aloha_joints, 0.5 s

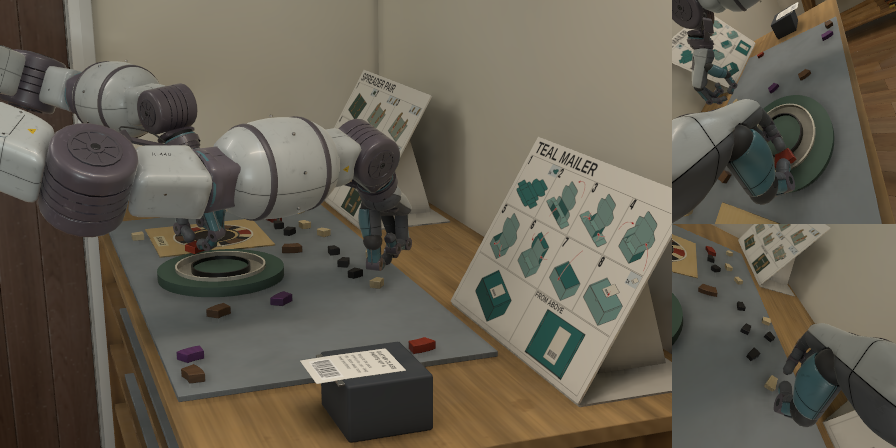R joints 75 15 -63 52 77 -56 -32, 889 9 934, 1 0 -100, 54 84 1, 5, tips 24 40 133, 27 76 135, 9 55 93. L joints 61 56 -65 115 63 -61 6, 579 168 943, -7 10 -99, -65 75 12, 6, tips 24 -38 133, 27 -74 136, 8 -55 81. Torso joints 554. Base. Camera 610 -1756 1506, 11 96 -27, 99 -12 -2
[1.058, 0.971, -1.142, 2.012, 1.101, -1.062, 0.106, 0.05, 0.024, -0.038, 0.133, 0.027, -0.074, 0.136, 0.008, -0.055, 0.081, 1.306, 0.260, -1.096, 0.906, 1.343, -0.982, -0.552, 0.04, 0.024, 0.040, 0.133, 0.027, 0.076, 0.135, 0.009, 0.055, 0.093, 0.554, 0.000, 0.000, 0.000]

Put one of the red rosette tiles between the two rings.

[1.058, 0.966, -1.145, 2.009, 1.101, -1.069, 0.110, 0.00, 0.024, -0.041, 0.132, 0.028, -0.070, 0.134, 0.008, -0.054, 0.082, 1.306, 0.260, -1.095, 0.904, 1.343, -0.981, -0.554, 0.06, 0.024, 0.037, 0.133, 0.026, 0.079, 0.135, 0.009, 0.054, 0.092, 0.554, 0.000, 0.000, 0.000]
